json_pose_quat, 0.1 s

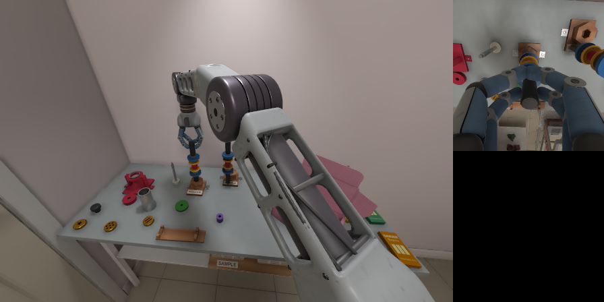R 906 405 1025, -1 0 -100, 7 -100 0, 0, tips 18 -7 140, 18 3 139, -18 18 146, -18 -16 146. Base. Camera 317 198 1360, 85 8 -52, 9 -100 0
{"arm": {"position": [0.906, 0.405, 1.025], "rotation": [0.001, 0.999, 0.037, -0.005], "gripper": 0.000, "thumb": [0.018, -0.007, 0.140], "index": [0.018, 0.003, 0.139], "middle": [-0.018, 0.018, 0.146], "ring": [-0.018, -0.016, 0.146]}, "base": [0.000, 0.000, 0.000]}

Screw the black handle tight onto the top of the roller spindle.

{"arm": {"position": [0.905, 0.396, 1.026], "rotation": [0.004, 0.977, -0.215, -0.004], "thumb": [0.018, 0.006, 0.133], "index": [0.018, -0.016, 0.127], "middle": [-0.018, -0.020, 0.124], "ring": [-0.018, 0.023, 0.122]}}
